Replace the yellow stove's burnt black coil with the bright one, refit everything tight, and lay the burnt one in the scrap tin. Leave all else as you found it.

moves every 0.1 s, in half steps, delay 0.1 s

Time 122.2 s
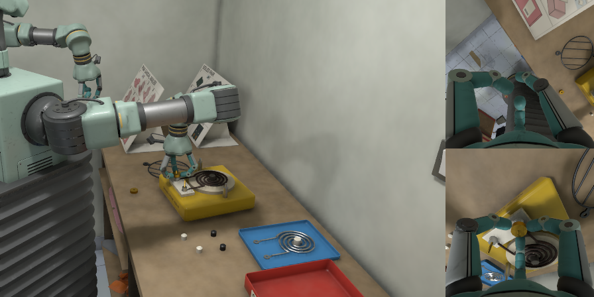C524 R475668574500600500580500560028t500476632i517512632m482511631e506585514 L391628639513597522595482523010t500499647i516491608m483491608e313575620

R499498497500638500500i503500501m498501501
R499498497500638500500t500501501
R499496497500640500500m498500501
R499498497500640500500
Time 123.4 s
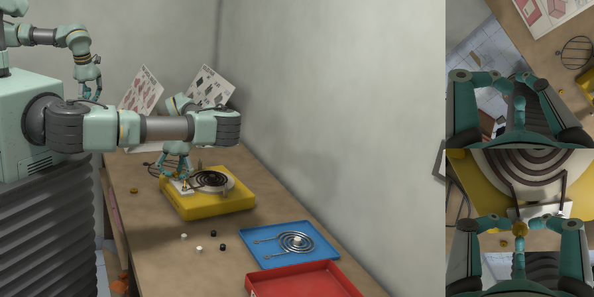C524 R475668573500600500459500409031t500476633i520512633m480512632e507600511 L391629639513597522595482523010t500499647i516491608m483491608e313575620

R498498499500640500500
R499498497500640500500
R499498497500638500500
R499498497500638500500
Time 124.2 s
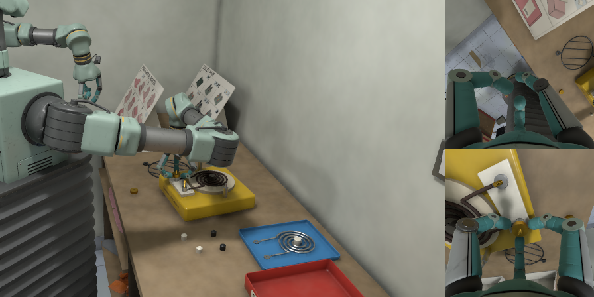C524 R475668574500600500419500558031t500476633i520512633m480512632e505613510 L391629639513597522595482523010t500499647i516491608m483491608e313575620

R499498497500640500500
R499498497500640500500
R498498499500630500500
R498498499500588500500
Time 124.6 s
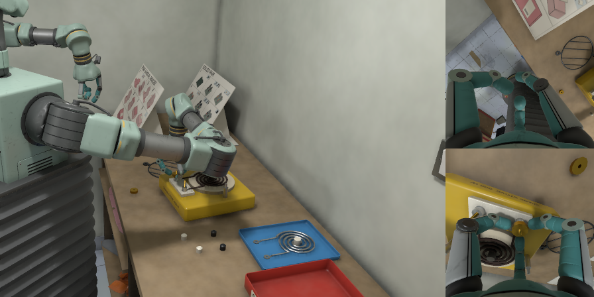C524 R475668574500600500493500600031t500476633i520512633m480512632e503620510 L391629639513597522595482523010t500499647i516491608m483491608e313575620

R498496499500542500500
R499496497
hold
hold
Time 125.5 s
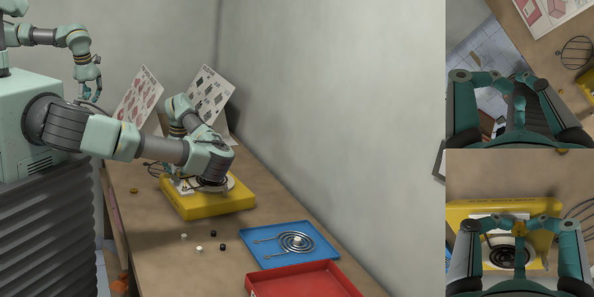C524 R475668573500600500503500600023t500480633i517510633m483510632e503620510 L391628639513597522595482523010t500499647i516491608m483491608e313575620

R501496498501394498500t500502498i496498497m503498498
R501498498500372500500t500506496i493495494m507496495
R499498497500366500500t500508495i490493492m509496493
R498496499500364500500t500507496i490492492m510496493
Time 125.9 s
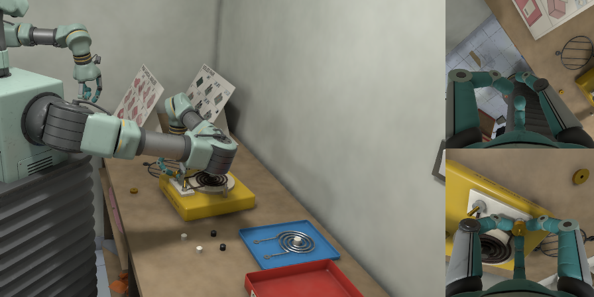C524 R475668574500600500440500580021t500480632i516510632m484508632e505614510 L391629639513597522595482523010t500499647i516491608m483491608e313575620

R499494497500364500500i490492493m509497494
R499494497500364500500t500506497
R499494497500364500500i491492494
R499494497500366500500
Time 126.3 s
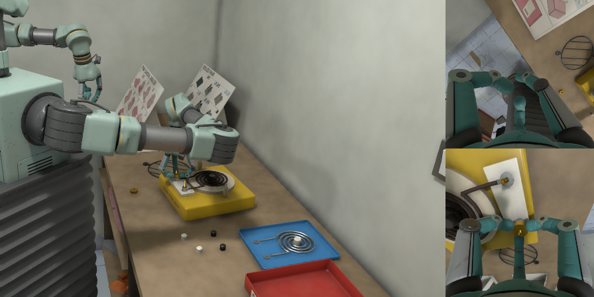C524 R475668574500600500400500507020t500481631i516510632m485508631e506607511 L391629639513597522595482523010t500499647i516491608m483491608e313575620

R501494498502366501500
R501494498502364501500
R501494498502364501500
R501494498500364500500
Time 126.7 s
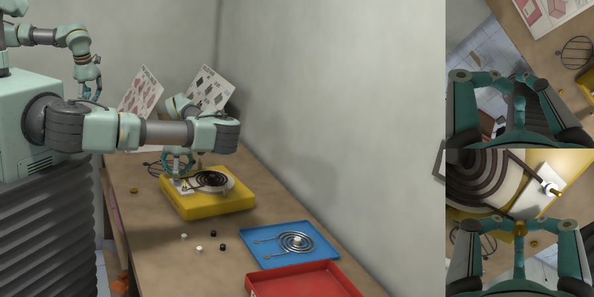C524 R475668573500600500423500437020t500481631i516510632m484508631e507603511 L391629639513597522595482523010t500499647i516491608m483491608e313575620

R501496498500364500500i491491493m510498494
R500496500501364498500
R500494500502364501500
R500494500502364501500
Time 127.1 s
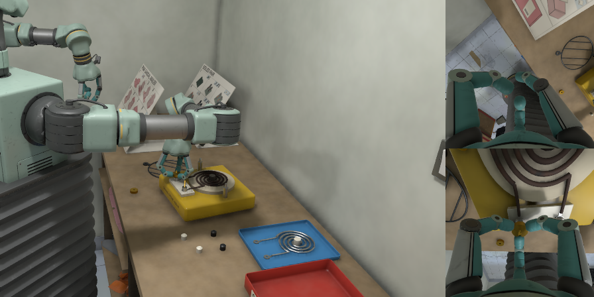C524 R475668573500600500509500400020t500481631i516510632m485508631e507596512 L391628639513597522595482523010t500499647i516491608m483491608e313575620

R502496501500364500500
R500496500501364498500
R500494500500364500500
R500496500500364500500t500506497i492490493
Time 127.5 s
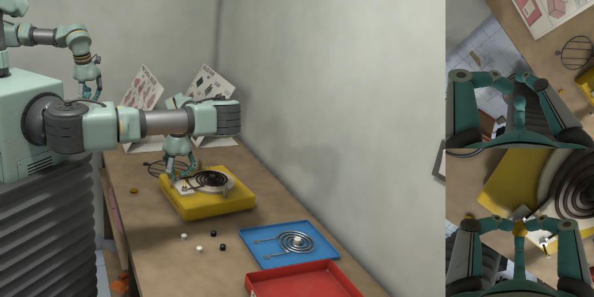C524 R475668573500600500575500433020t500481631i516510632m485508631e507592513 L391628639513597522595482523010t500499647i516491608m483491608e313575620

R500496500500364500500
R499494502500364500500
R499494502500364500500
R499494502500364500500
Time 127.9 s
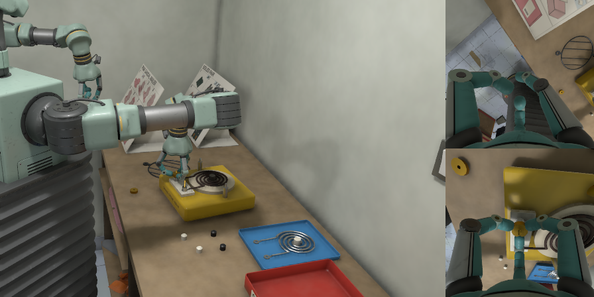C524 R475668573500600500597500524020t500481632i516509632m485508631e506586514 L391629639513597522595482523010t500499647i516491608m483491608e313575620

R497496501500364500500
R497496501500364500500
R497494501500372500500
R497494501500412500500
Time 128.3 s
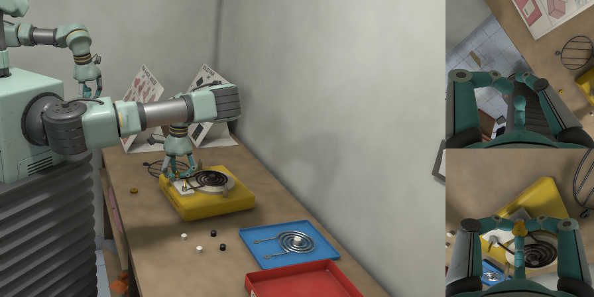C524 R475668573500600500545500589020t500481632i516509632m485508631e505582515 L391629639513597522595482523010t500499647i516491608m483491608e313575620

R498496499500458500500
hold
hold
Rt500505498i492492494m508499496
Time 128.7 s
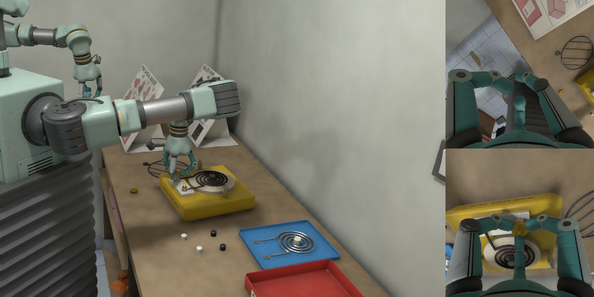C524 R475668573500600500518500598020t500481632i516508632m485508631e505581515 L391628639513597522595482523010t500499647i516491608m483491608e313575620

R497496498501500498500t500504498i494493495m506500497
hold
R497496498500502500500t500502499i497496497m503500498
R497496498500506500500t500501500i499500500m500499500
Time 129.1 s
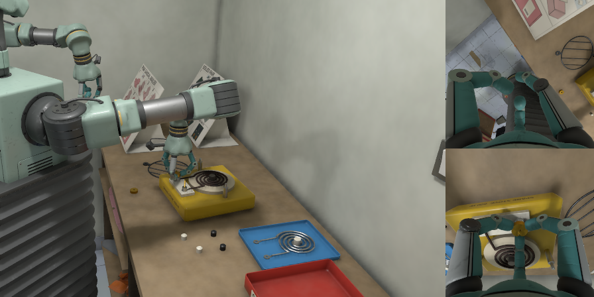C524 R475668573500600500519500598021t500480632i517508632m485509632e505581515 L391628639513597522595482523010t500499647i516491608m483491608e313575620

R496496500500534500500t500499500i501501500m499500500
R496496500500578500500t500497500i502501500m498501500
R498498499500616500500t500496499i503501499m497502499
R499498497500634500500m498501499
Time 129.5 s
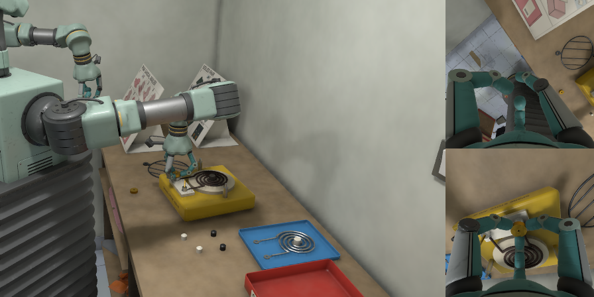C524 R475667574500600500556500583027t500477632i519510632m482510632e505583515 L391629639513597522595482523010t500499647i516491608m483491608e313575620

R499498497500638500500t500499500i502501500
R499498497500638500500
R499498497500638500500
R499498497500640500500
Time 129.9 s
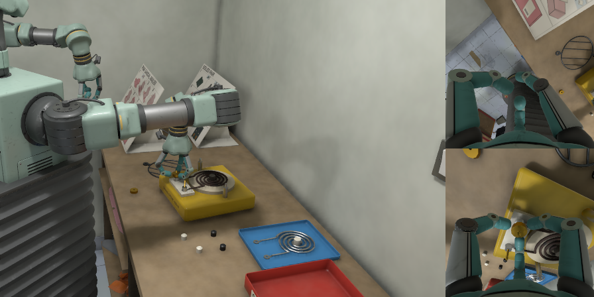C524 R475667574500600500598500521030t500476632i520510632m481511632e506586514 L391629639513597522595482523010t500499647i516491608m483491608e313575620

R499498497500640500500
R499498497501638498500
R498496499501638498500i500501500m499501500
R498498499500638500500
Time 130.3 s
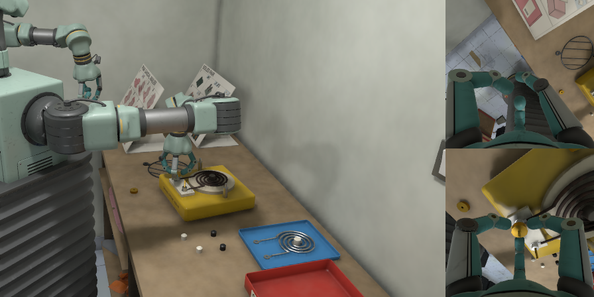C524 R475668574500600500571500429030t500476632i520510632m481511632e507592513 L391629639513597522595482523010t500499647i516491608m483491608e313575620

R498498499500640500500
R499498497500640500500
R499498497500640500500m499500501
R499498497500638500500
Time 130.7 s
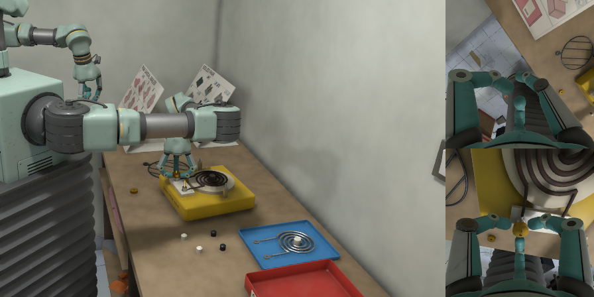C524 R475668574500600500490500401031t500476632i520511632m480512632e507597512 L391629639513597522595482523010t500499647i516491608m483491608e313575620

R499498497500638500500
R499498497500638500500i501501500
R498498499500638500500
R498498499500638500500
